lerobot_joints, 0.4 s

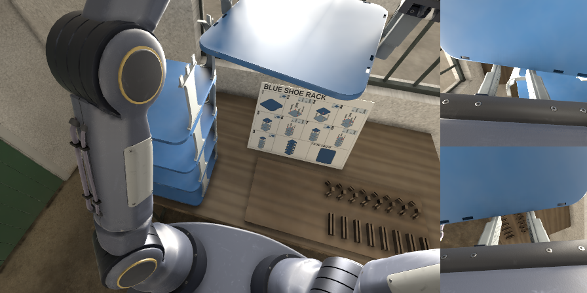R joints -60 16 -42 56 -13 108 -59, 414 -172 644, 18 -2 -98, 94 -29 17, 38. L joints -40 36 -26 28 -2 115 -91, 494 92 645, 15 -8 -98, -94 28 -17, 39. Torso joints 574. Base. Camera 41 15 834, 53 12 -84, 22 -98 0
{"right_j1.pos": -60.1, "right_j2.pos": 15.9, "right_j3.pos": -41.7, "right_j4.pos": 56.1, "right_j5.pos": -13.3, "right_j6.pos": 108.4, "right_j7.pos": -59.5, "right_grip.pos": 35, "left_j1.pos": -40.2, "left_j2.pos": 35.6, "left_j3.pos": -26.3, "left_j4.pos": 28.4, "left_j5.pos": -2.4, "left_j6.pos": 115.2, "left_j7.pos": -90.7, "left_grip.pos": 35, "t1.pos": 573.7, "forward.pos": 0.0, "left.pos": 0.0, "turn_left.pos": 0.0}

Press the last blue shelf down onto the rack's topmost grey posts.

{"right_j1.pos": -60.2, "right_j2.pos": 15.9, "right_j3.pos": -41.4, "right_j4.pos": 56.2, "right_j5.pos": -12.5, "right_j6.pos": 107.9, "right_j7.pos": -59.2, "right_grip.pos": 35, "left_j1.pos": -40.3, "left_j2.pos": 35.6, "left_j3.pos": -25.8, "left_j4.pos": 28.5, "left_j5.pos": -1.5, "left_j6.pos": 115.3, "left_j7.pos": -90.2, "left_grip.pos": 35, "t1.pos": 573.7, "forward.pos": 6.9, "left.pos": 12.1, "turn_left.pos": 2.9}
